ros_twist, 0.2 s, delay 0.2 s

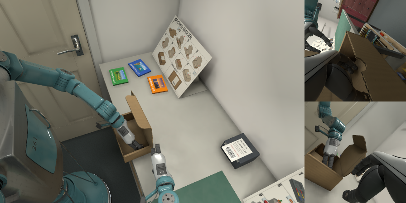R 505 -150 973, 17 56 -81, 17 79 58, 48, tips 15 14 124, 20 73 125, 4 80 125. L 461 0 878, 44 5 -90, -19 98 -4, 64, tips 15 -5 124, 21 -84 125, 4 -83 125. Base. Camera 355 -441 1781, 24 56 -79, 93 -37 2

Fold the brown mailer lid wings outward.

right_twist: {linear: {x: -0.065, y: 0.124, z: -0.006}, angular: {x: 0.00, y: 0.00, z: 0.00}}
right_gripper: {position: 0.052}
right_thumb: {thumb_x: 0.000, thumb_y: 0.000, thumb_z: 0.000}
right_index: {index_x: -0.001, index_y: -0.018, index_z: -0.001}
right_middle: {middle_x: 0.000, middle_y: 0.000, middle_z: 0.000}
left_twist: {linear: {x: 0.000, y: 0.000, z: 0.000}, angular: {x: 0.00, y: 0.00, z: 0.00}}
left_gripper: {position: 0.067}
left_thumb: {thumb_x: 0.000, thumb_y: -0.014, thumb_z: 0.000}
left_index: {index_x: 0.000, index_y: 0.005, index_z: -0.001}
left_middle: {middle_x: 0.000, middle_y: 0.000, middle_z: 0.000}
cmd_vel: {linear: {x: 0.000, y: 0.000}, angular: {z: 0.00}}
